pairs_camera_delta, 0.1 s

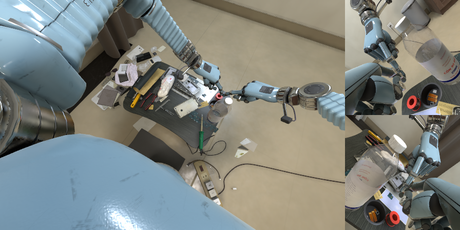R 344 -75 589, 12 33 94, -78 -55 29, 0, tips 34 119 86, 32 167 126, 6 63 69, -9 58 62, -21 58 56. L 192 -151 620, -1 21 98, -95 -30 5, 0, tips 34 -119 86, 32 -168 126, 6 -62 69, -9 -58 63, -21 -58 57. Camera 924, 0 -36 -93

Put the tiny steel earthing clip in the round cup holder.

R: position x=-4 y=+2 z=+10 rotation rx=+0.2 ry=-0.4 rz=+0.1 thumb thumb_x=+0 thumb_y=+0 thumb_z=+1 index index_x=+1 index_y=+11 index_z=-7 middle middle_x=+0 middle_y=+0 middle_z=-1 ring ring_x=+0 ring_y=+0 ring_z=+1 little little_x=+1 little_y=+0 little_z=+0 | L: position x=+3 y=+6 z=+8 rotation rx=-0.4 ry=+0.6 rz=+0.0 thumb thumb_x=+0 thumb_y=+1 thumb_z=-1 index index_x=+2 index_y=-10 index_z=-8 middle middle_x=+0 middle_y=+0 middle_z=+0 ring ring_x=+0 ring_y=+0 ring_z=+0 little little_x=+1 little_y=+0 little_z=+0
